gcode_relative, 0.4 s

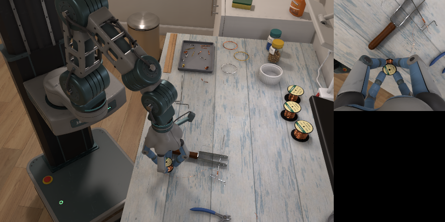R 505 113 53, 6 5 -100, 66 -75 0, 33, tips 0 -25 158, 26 0 157, 0 27 158, -27 0 157. Camera 980 -258 869, -56 44 -71, 61 79 1

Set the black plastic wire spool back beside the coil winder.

G91 G1 X10.6 Y9.1 Z-6.3 A-1.0 B3.0 C-46.9 S18.2
